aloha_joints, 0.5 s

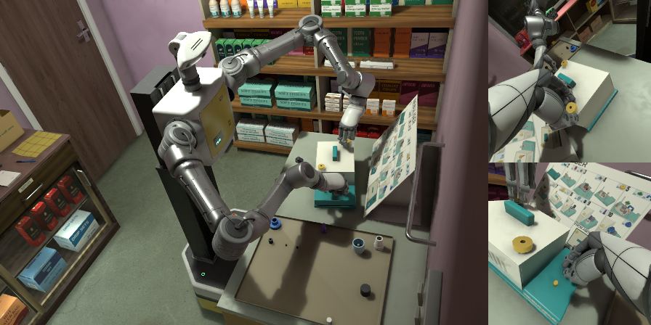R joints 58 51 -79 124 28 -50 81, 566 -26 60, -5 29 -96, 90 43 9, 0, tips 18 46 133, 26 60 136, 6 56 132, -11 44 70. L joints 82 69 -85 109 127 -54 -59, 566 200 127, 0 1 -100, 19 98 1, 25, tips 15 -29 134, 25 -71 135, 7 -71 135, -11 -43 68. Torso joints 664. Base. Camera 832 -1060 1168, -39 65 -65, 91 37 -18
[1.438, 1.197, -1.481, 1.896, 2.209, -0.935, -1.033, 0.25, 0.015, -0.029, 0.134, 0.025, -0.071, 0.135, 0.007, -0.071, 0.135, -0.011, -0.043, 0.068, 1.004, 0.896, -1.381, 2.156, 0.486, -0.869, 1.411, 0.00, 0.018, 0.046, 0.133, 0.026, 0.060, 0.136, 0.006, 0.056, 0.132, -0.011, 0.044, 0.070, 0.664, 0.000, 0.000, 0.000]

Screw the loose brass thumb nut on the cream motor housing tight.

[1.431, 1.207, -1.476, 1.906, 2.203, -0.915, -1.019, 0.04, 0.015, -0.038, 0.133, 0.025, -0.065, 0.135, 0.006, -0.066, 0.134, -0.011, -0.043, 0.069, 0.991, 0.890, -1.388, 2.140, 0.483, -0.860, 1.410, 0.03, 0.017, 0.041, 0.134, 0.026, 0.060, 0.135, 0.007, 0.061, 0.135, -0.011, 0.044, 0.070, 0.664, 0.000, 0.000, 0.000]
